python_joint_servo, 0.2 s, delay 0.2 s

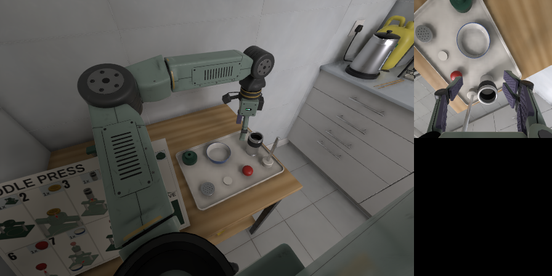R joints -7 111 88 100 68 88 -149, 571 -357 149, -1 1 -100, 82 -57 -1, 81. Torso joints 606. Base. Head -26 47. Camera 228 -36 576, 61 -31 -73, -45 -90 0
arm.servo_j([-0.116, 1.939, 1.541, 1.752, 1.194, 1.539, -2.605])
arm.gripper.move(0.081)
torso.move(0.606)
base.move(0.000, 0.000, 0.000)
head.move(-0.462, 0.816)

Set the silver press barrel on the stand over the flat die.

arm.servo_j([0.049, 1.929, 1.597, 1.665, 1.216, 1.514, -2.677])
head.move(-0.459, 0.815)
